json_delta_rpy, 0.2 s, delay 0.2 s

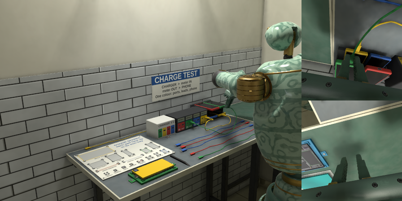R 366 -291 111, 5 -28 -96, 99 14 1, 23. L 579 -121 86, 40 6 -92, -14 99 0, 11. Base. Camera -723 1162 604, 84 -47 -26, -49 -87 -3

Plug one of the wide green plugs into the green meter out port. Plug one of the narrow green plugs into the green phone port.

{"left": {"position": {"x": -1.4, "y": -0.1, "z": 0.1}, "grip": 0.00}}
